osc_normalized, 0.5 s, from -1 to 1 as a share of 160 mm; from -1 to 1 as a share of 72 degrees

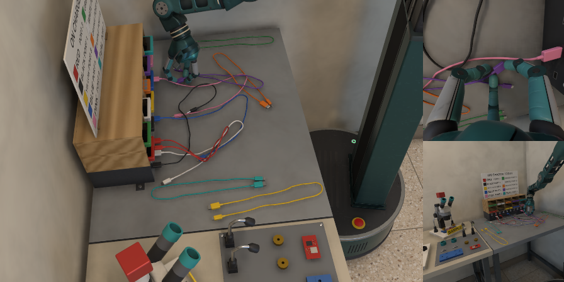R 549 19 17, 10 6 -99, 83 -55 5, 25, tips 0 -15 152, 27 16 152, -13 8 152. Base. Camera 245 1081 1058, 13 -61 -78, -99 -14 -6

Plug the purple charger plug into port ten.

[0.002, 0.001, -0.004, 0.000, 0.000, 0.000, 0.64, 0.000, -0.013, -0.003, 0.001, -0.002, 0.007, 0.000, 0.000, 0.000, 0.000, 0.000, 0.000]
